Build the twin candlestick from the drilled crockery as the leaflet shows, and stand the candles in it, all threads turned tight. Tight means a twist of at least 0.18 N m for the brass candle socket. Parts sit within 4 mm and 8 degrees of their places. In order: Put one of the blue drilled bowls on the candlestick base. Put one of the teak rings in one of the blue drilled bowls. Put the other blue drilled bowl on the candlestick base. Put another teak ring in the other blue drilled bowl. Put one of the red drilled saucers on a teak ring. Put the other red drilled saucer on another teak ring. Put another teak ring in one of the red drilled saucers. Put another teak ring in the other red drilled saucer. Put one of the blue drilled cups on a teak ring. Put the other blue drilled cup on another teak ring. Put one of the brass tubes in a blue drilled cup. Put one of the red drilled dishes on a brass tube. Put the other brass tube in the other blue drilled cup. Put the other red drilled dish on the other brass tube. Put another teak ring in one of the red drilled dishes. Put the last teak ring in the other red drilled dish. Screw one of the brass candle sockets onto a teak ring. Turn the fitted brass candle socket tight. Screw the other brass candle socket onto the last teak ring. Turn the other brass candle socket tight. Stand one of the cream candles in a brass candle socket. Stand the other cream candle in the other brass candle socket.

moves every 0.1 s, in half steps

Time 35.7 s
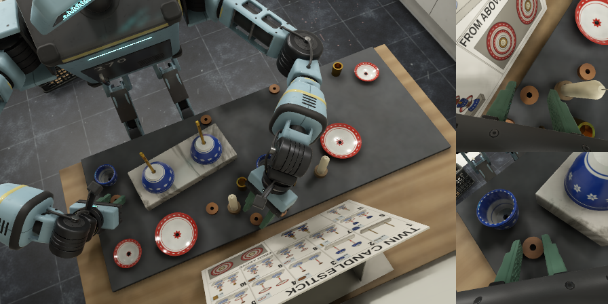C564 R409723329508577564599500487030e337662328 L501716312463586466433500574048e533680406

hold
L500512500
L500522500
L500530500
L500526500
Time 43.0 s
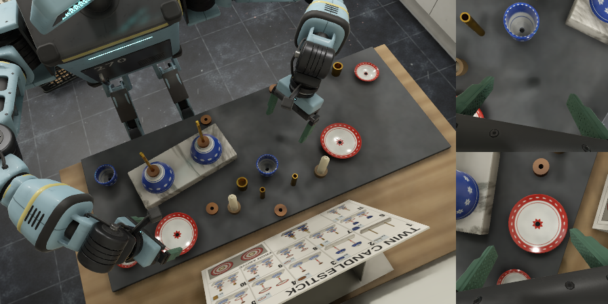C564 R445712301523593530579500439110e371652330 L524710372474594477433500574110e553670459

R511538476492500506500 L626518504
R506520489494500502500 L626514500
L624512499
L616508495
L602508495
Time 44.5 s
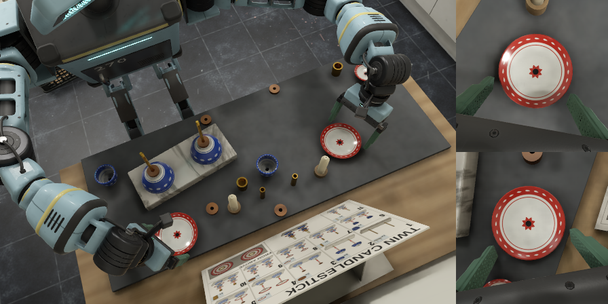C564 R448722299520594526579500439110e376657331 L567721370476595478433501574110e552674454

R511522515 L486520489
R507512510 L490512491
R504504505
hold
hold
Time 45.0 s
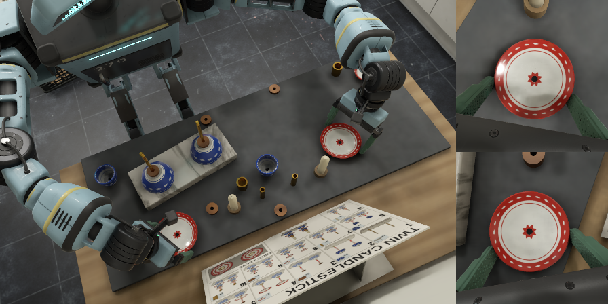C564 R449724301520594526579500439110e376658331 L565724368476595478433501574110e552675453

R500500500500500500460 L500500500500500500460
R500500500500500500460 L500500500500500500460
R500500500500500500460 L500500500500500500460
R500500500500500500490 L500500500500500500490
R500500500500500500490 L500500500500500500490
R500500500500500500490 L500500500500500500490
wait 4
R500486500 L500486500
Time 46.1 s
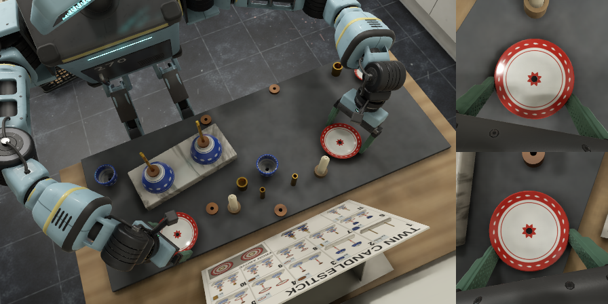C564 R449724301520594526579500439103e376658331 L565724369476595478433500574105e552675453

R498468501 L496470500e502484499
R487440506 L473450503
R478418514 L447436508
R465400524 L420432513
R454392531500500500500e437426506 L404432515501500502500
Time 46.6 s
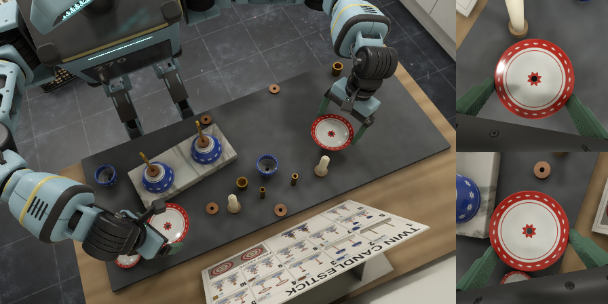C564 R445707303520595525579499439103e369647330 L555711370477595478433501574105e552670457

R449390538 L394434513
R450394541 L391438515
R457402543 L388438514
R466416543 L388442514
R483440540e475460517 L387442512e499480477
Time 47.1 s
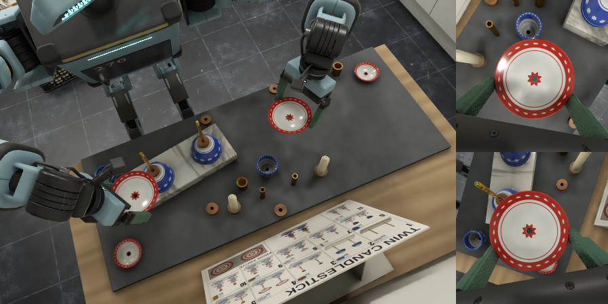C564 R433681314520595525579499439103e352631334 L526694374476595478433500574105e553667457

R496466532e490472513 L389444511
R504484518e498488505 L387444510
R502496506 L388448507
R500500500 L392450503
L406460499
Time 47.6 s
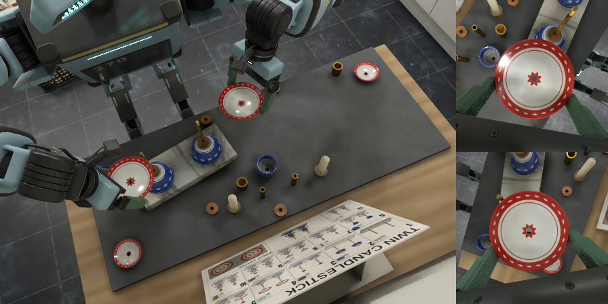C564 R432676318520595526579500439103e351628336 L496680376476595478433500574105e551661444

L428472494
L450484491
L475492493
hold
hold
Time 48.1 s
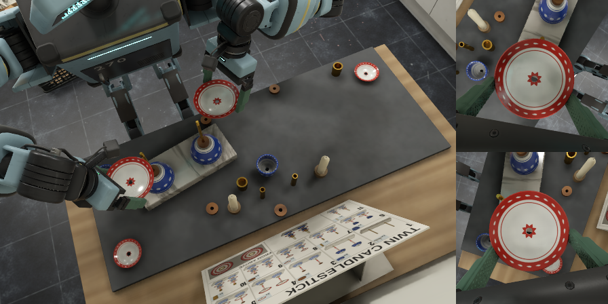C564 R432676318520595526579500439103e351628336 L485676375476595479433499574105e549658433

L500500500
R500500504 L497500497
R503500523 L485500487
R507498545 L471500473
R508498564 L457500462
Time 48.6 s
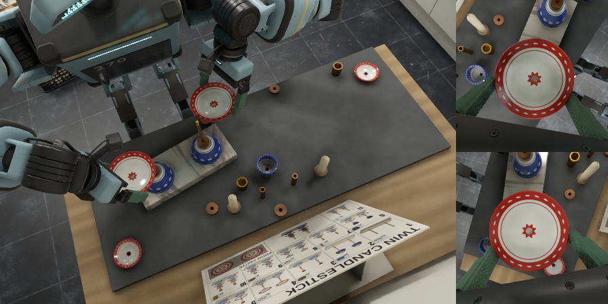C564 R433676323520595525579500439103e350627336 L482676372475595479433499574105e547658429

R508500573 L451500458e476486441
R506500565e491502500 L458500464
R506500548 L471500473
R506504524 L485504485
R505508507 L495508493
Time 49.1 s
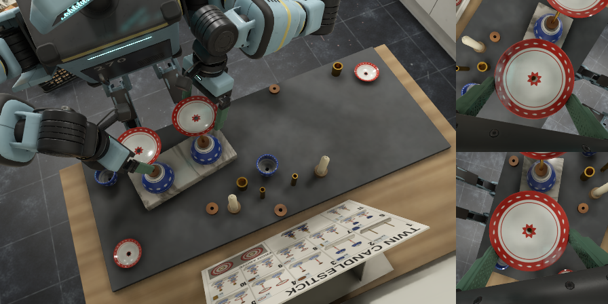C564 R435676337520595525579500439103e348626337 L473676364476595479433499574105e542656418

L502508499
hold
L500500500
hold
R500500500
R498502501 L501500502
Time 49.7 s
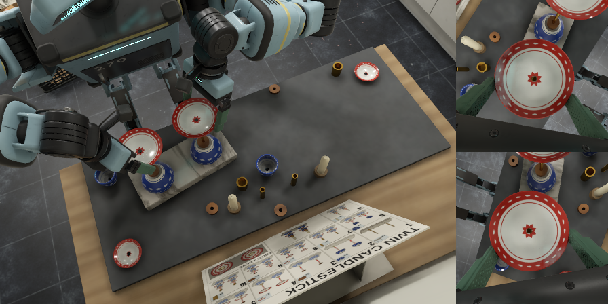C564 R435677338520595526579500439103e348626337 L473677364476595479433499574105e542656418

R496504502
R496506502 L499502503
R498508501 L500508500
R500512500 L500512500
R500514500 L500514500
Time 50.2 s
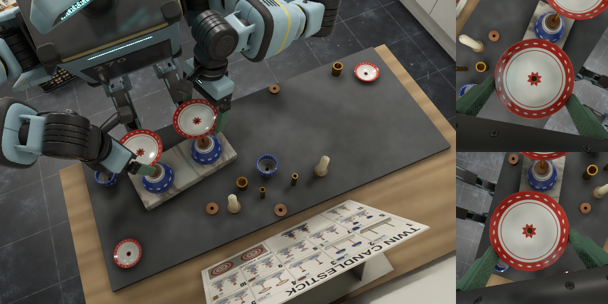C564 R435680338520595526579500439103e347627336 L473679364476595479433499574105e542657418

R500510500
hold
L500500500
hold
R500500500 L500502500
R500512500 L500514500
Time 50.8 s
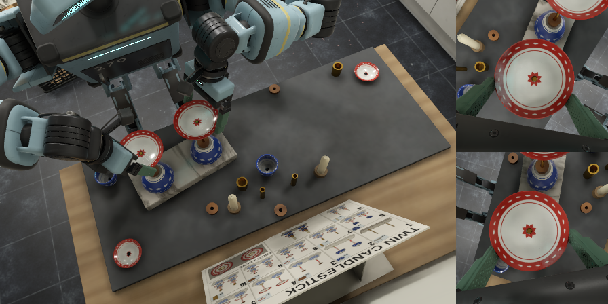C564 R435681338520595526579500439103e347628336 L473680364476595479433499574105e543658418

R500530500 L500530500
R499550498 L500548500
R499562498 L500562500
R500568500e502522490 L500570500
R500566500 L501568502
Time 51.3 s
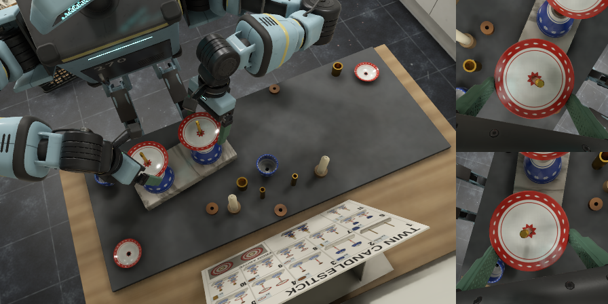C564 R434696338520595526579500439103e347633333 L473695364476595479433499574105e544665420

R501554502 L501556502
R500542500 L500542500
R499526498 L500526500
R500514500500500500510 L500514500500500500510e502500504
R500504500
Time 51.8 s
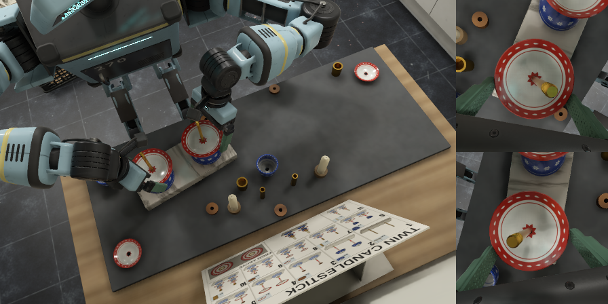C564 R435704338520595526579500439110e348637332 L473704364476595479433499574110e545670422

hold
L500502500
hold
hold
hold
R494484485504500498500 L516494513496500502500
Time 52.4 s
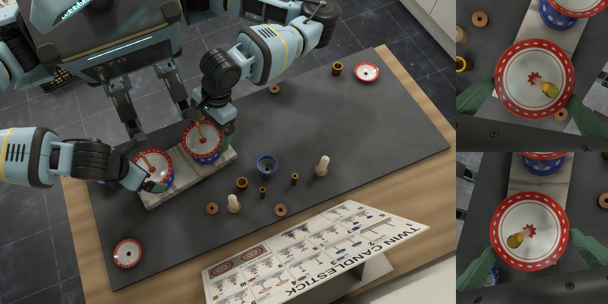C564 R434704338520595526579500439110e348638332 L473704364475595479433499574110e545670422

R494468466507500495500 L538490527493500505500
R524456444511500491500 L562494547493502509500
R561458434515502489460 L580500559492506512460
R596478439517506488460e591526493 L590508572489510514460
R615506452516512487460 L588512577489512514460
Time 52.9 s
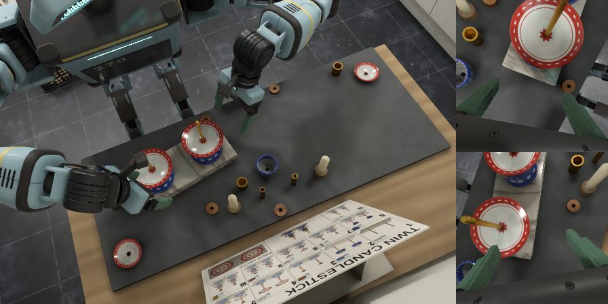C564 R445695324528589535578500437092e357642330 L489703377467590473436500577088e552670452

R618536470515522485460 L582516584490512513460
R611560484514532483471 L579518586490512513500
R591576500513536484500 L575520587490512513500
R571578508510532487500 L570522590491512515500e450458626
R548564510506524489500 L559528586491510515500e449466603
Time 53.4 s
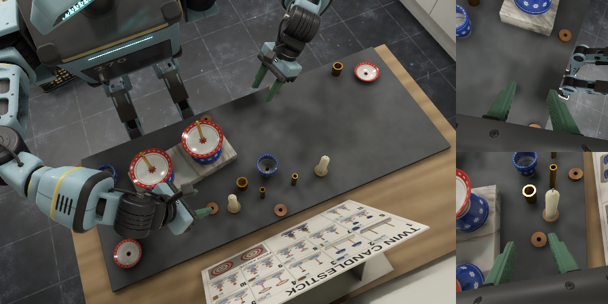C564 R471710321548580537560501420048e374657330 L510708400452582469444500583048e544661494

R530546509505518491500 L550532574492506512500e456478574
R513524505502510495500 L533534551495504509500
R503508503 L516532528496502506500
L507522512
L502508504
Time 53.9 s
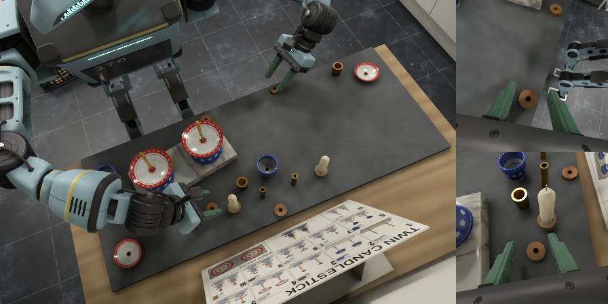C564 R475716322554577534553500415048e374661330 L518716412445576465447500584048e537657505

hold
hold
R499512498 L500510500
R499524498 L499522498
R500530500 L501528497
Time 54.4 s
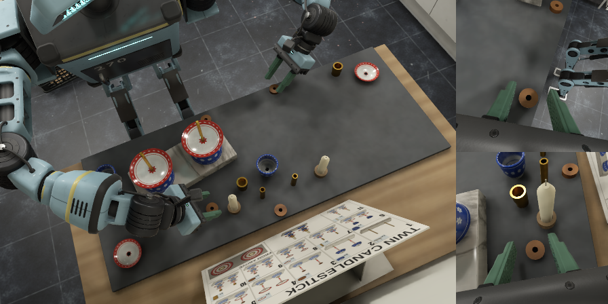C564 R475719322554577534553500415048e374662330 L518718412445577466447500585048e538657504

R502526499 L502526499
R500520500 L501518502
R500512500 L500510500
hold
L500502500
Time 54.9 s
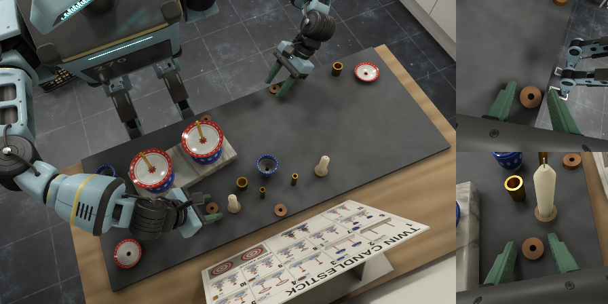C564 R475723322554577534553500415048e375665330 L518723412446577466447500585048e538658503

R500500500500500500460 L500500500500500500460
R500500500500500500460 L500500500500500500460
R500502500500500500460 L500500500500500500460
R500502500500500500467 L500502500500500500468
hold
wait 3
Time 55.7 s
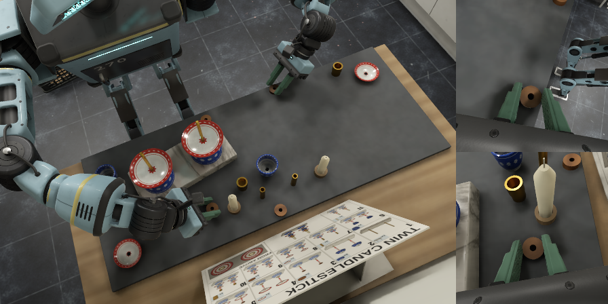C564 R475723322555577534553500415030e375665330 L518723412446577466447500585031e538658503

R500486500 L500486500
R500468500e500474500 L498470496
R496442502 L486448482
R488426503 L470434465
R473412503 L452426445
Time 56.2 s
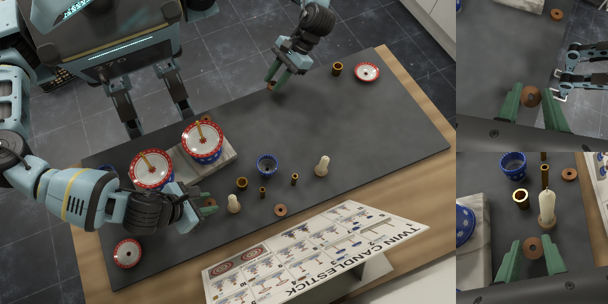C564 R474713322554577534553500415030e373658330 L515713408446577466447500585031e539658502

R457406506 L439422430
R439412509 L435424426
R426422515e424448500 L434428424498498501500
R417432521e413454505 L432430423
R411440526e408462509 L429432422
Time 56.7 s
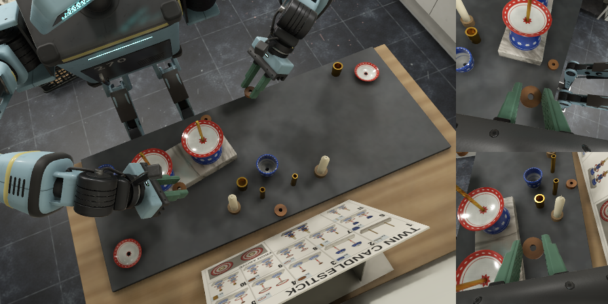C564 R457690325555577533553499415030e354644330 L498693388446577466446500584031e550664480

R408444529e406468515 L428434420e523512361
R408448534503498501500e408476520 L428436420e509502361
R416454537e416482521 L431442427e500490369
R429462537e429486522 L437454436
R456474534e452486519 L451470452
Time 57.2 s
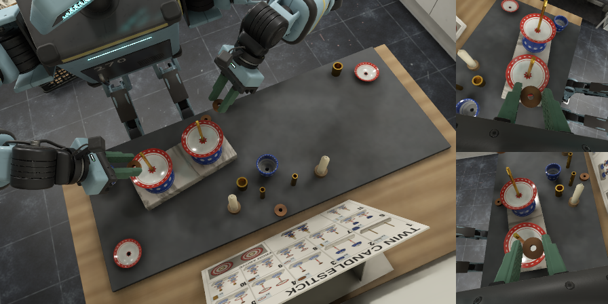C564 R436678333554577534553500415030e330637335 L481678370446577466447500584031e552664444

R480486530e476492510 L465484469
R495494519 L483492486
hold
hold
L500500500
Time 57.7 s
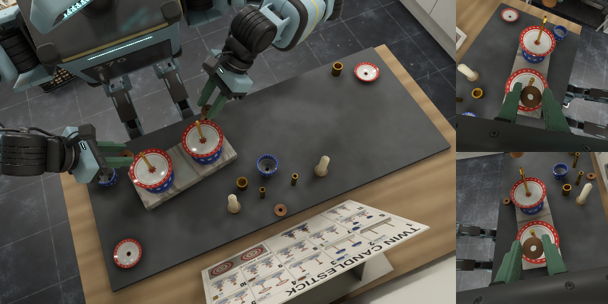C564 R432675338554577535553501415030e327636336 L475674364446577466446500584031e550663437

R503500501 L497500497
R515500509 L484500489
R529500516 L472502481
R532502519 L468502481
R527502517 L473502483
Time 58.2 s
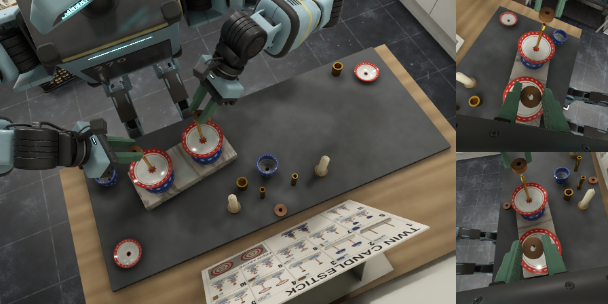C564 R437675341554577535553501415030e331635335 L469675361446577466446500584031e548663431

R516506511 L483506490
R506512504 L494512496
R500518500 L500518500
R500522500 L501522502
R500516500 L500516500
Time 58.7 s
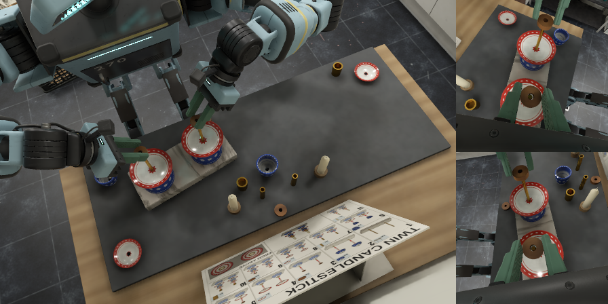C564 R439679342554577535553501415030e333636334 L468679360446577466446500584031e548664430

hold
L500500500
hold
R500502500 L500502500
R500512500 L500514500
R500528500e499506498 L500528500
R500546500e500512496 L500546500
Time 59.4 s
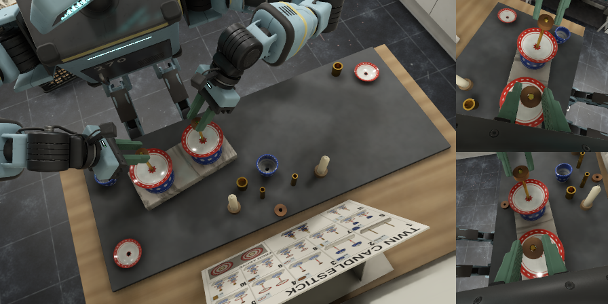C564 R439682342554577535553501415030e333637334 L468682360446577466446500584031e548666430

R500558500e501520493 L500558500
R499564498e500526491 L500564500
R499564498e502528490 L500564500
R500552500e503524492 L500552500
R500542500e502516495 L501540502
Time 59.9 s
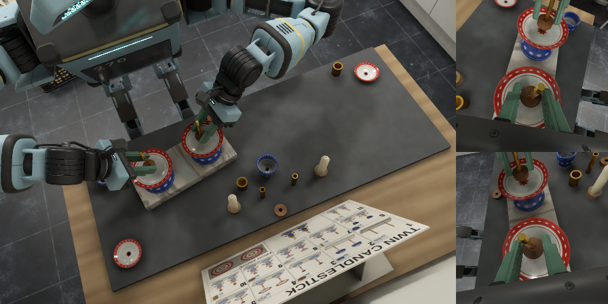C564 R439698342554577535553501415030e333644332 L468698360446577466446500584031e549673433

R500526500 L500524500
R500512500500500500510 L500512500500500500510
R500504500500500500508 L500506500500502500507
R500502500
hold
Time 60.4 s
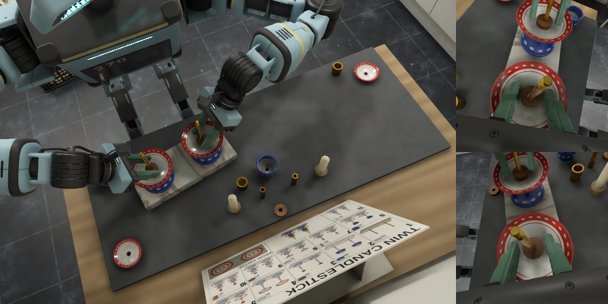C564 R439702342554577535553501415038e334645331 L468701360445576466447500585038e549675434

hold
hold
R483488492 L517488508
R463476485 L537478515
R433472486 L564474516
R407482492498500501536 L588478512500498500536
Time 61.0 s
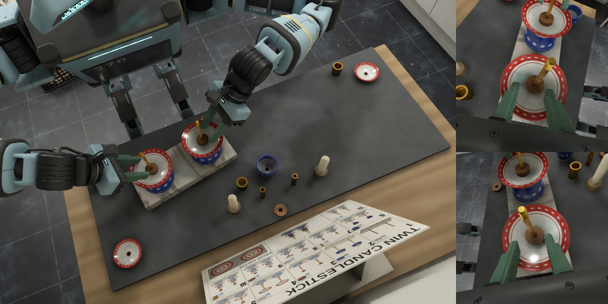C564 R431698340554577535553500415038e326645334 L475698362445576466447500585038e551673441

R393504505e400514541 L602490495
R395526519500500500500e403524547 L603506475e504494529
R410546524e414536544 L595524457
R427556523e433536538 L585536445
R454554515e462526523 L569550442
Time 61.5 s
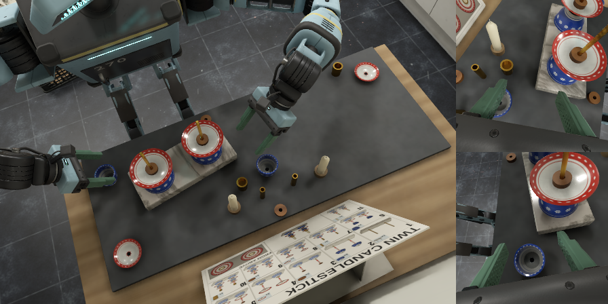C564 R406705344555577534553500415074e302653345 L501700355445576465446500584074e552673447

R479540507 L553550446
R493524503 L533548461501500497500
L516534478
L505520491
hold
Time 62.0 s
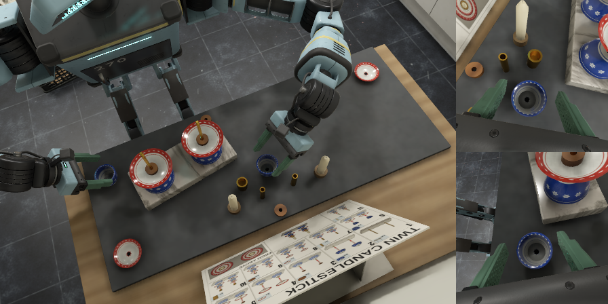C564 R403711345554577534553500415074e300655346 L509710346446577466447500585074e550677441

hold
hold
R500512500 L499510498
R500522500 L499522498
R500528500 L500530500
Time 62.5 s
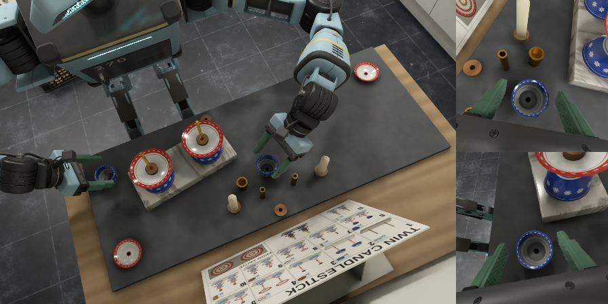C564 R403714345554577534553500415074e300656346 L509713346446577466446500584074e550678441

R502526499 L500528500
R500520500 L500520500
R500512500 L500510500
hold
hold
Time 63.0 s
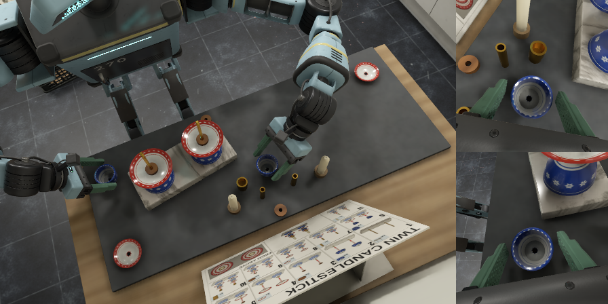C564 R403718345554577534553500415074e301657345 L509717346446577466446500584074e550679441

R500500500500500500460 L500500500500500500460
R500500500500500500460 L500502500500500500460
R500500500500500500460 L500502500500500500460
R500500500500500500490 L500500500500500500460
R500500500500500500490 L500500500500500500490
R500500500500500500490 L500500500500500500490
L500500500500500500490
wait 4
